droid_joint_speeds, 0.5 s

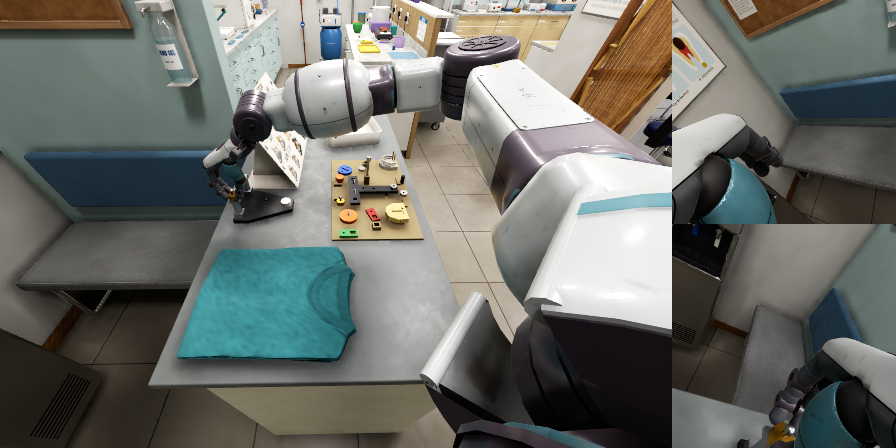R joints 118 59 -106 100 79 -43 20, 777 -278 111, 0 0 -100, 89 46 -1, 16, tips 21 41 153, 34 77 155, 8 77 154. L joints 107 38 -45 106 61 -111 49, 720 175 467, 1 0 -100, -100 0 -1, 119, tips 22 14 152, 30 -130 154, 6 -130 154. Torso joints 483. Base. Head -47 45. Camera 169 -59 568, 48 -51 -71, -73 -68 0

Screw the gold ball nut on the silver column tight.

[-0.08, -0.16, 0.06, 0.17, -0.81, -0.82, 1.82, 0.99, 0.000, 0.000, 0.000, 0.000, 0.000, 0.000, 0.000, 0.000, 0.000, -0.03, 0.01, -0.01, 0.01, 0.00, 0.01, 0.00, 0.00, 0.000, 0.000, 0.000, 0.000, 0.000, 0.000, 0.000, 0.000, 0.000, 0.007, 0.000, 0.000, 0.000, 0.00, 0.00]
